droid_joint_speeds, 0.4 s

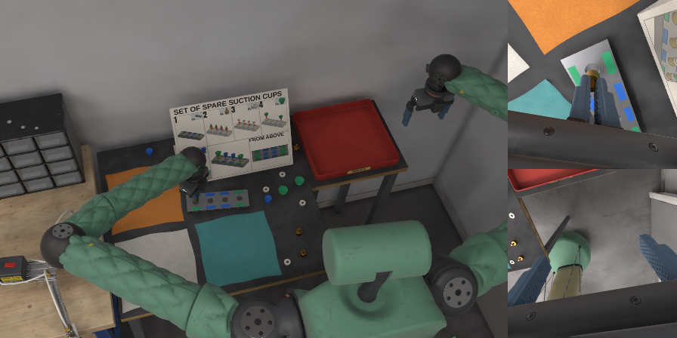R joints 133 74 -115 120 -73 98 -135, 599 -434 1269, 0 0 -100, 0 -100 0, 110. L joints 89 54 -106 111 83 -74 103, 712 273 919, 0 0 -100, 71 -71 0, 7. Torso joints 737. Base. Camera -329 409 2602, 54 -18 -82, -26 -96 4

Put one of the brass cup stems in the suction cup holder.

[0.00, 0.00, 0.00, 0.00, 0.00, 0.00, 0.00, 0.00, -0.02, 0.00, 0.00, -0.01, 0.00, 0.03, -0.04, 1.00, 0.000, 0.000, 0.000, 0.000]
